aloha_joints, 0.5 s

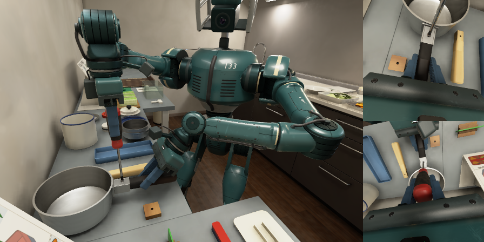R joints 103 12 -83 56 97 -105 85, 563 -82 1077, -1 1 -100, 63 77 0, 29. L joints 76 26 -86 103 -129 57 42, 517 -38 909, 49 -46 -74, -68 -73 1, 27. Torso joints 356. Base. Camera 859 244 1280, -82 -41 -40, -47 88 3
[1.319, 0.449, -1.494, 1.804, -2.260, 0.996, 0.732, 0.25, 1.804, 0.212, -1.455, 0.976, 1.685, -1.834, 1.480, 0.26, 0.356, 0.000, 0.000, 0.000]

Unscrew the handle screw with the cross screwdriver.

[1.319, 0.449, -1.493, 1.804, -2.261, 0.995, 0.732, 0.00, 1.772, 0.195, -1.402, 0.964, 1.624, -1.855, 0.507, 0.01, 0.356, 0.000, 0.000, 0.000]
